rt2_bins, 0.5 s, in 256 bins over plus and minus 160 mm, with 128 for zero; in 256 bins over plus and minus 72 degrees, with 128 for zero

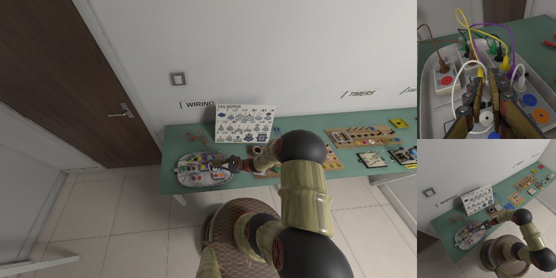R 409 148 97, 25 85 -47, 96 -28 0, 11. Base. Camera 46 189 937, 56 -2 -83, -3 -100 0

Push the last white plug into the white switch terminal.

0 125 120 120 128 128 128 237 128 128 128
